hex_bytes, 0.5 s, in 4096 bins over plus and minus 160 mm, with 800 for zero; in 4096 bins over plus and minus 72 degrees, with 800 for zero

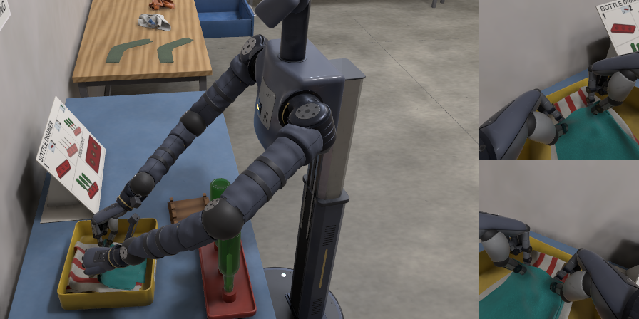R -393 1092 1061, -9 91 -40, -97 -16 -15, 0, tips 18 36 125, 17 51 126, 7 45 63, -10 43 56, -22 42 51. L -387 1093 980, -16 91 38, 99 17 1, 0, tips 17 -35 124, 17 -49 125, 6 -45 63, -10 -43 56, -22 -42 51. Base. Camera 1163, 1 58 81, 100 -2 0

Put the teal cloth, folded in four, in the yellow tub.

77694990A7C87F37EAFEB8008008008008008008008008008008008008008008007726B19098287FD819FFF800800800800800800800800800800800800800800800800800800
